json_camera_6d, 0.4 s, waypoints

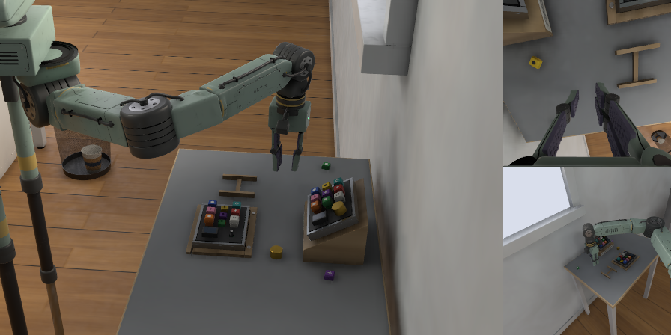R 79 -14 1616, -3 85 53, -97 -16 20, 28. Base. Camera 1694, 2 -85 -52
{"arm": {"position": [0.079, -0.014, 1.616], "rotation": [-0.252, 0.505, -0.826, -0.967, -0.158, 0.199], "gripper": 0.028}, "base": [0.000, 0.000, 0.000]}

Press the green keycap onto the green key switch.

{"arm": {"position": [0.179, -0.035, 1.696], "rotation": [-0.343, 0.490, -0.801, -0.939, -0.193, 0.284], "gripper": 0.028}, "base": [0.000, 0.000, 0.000]}
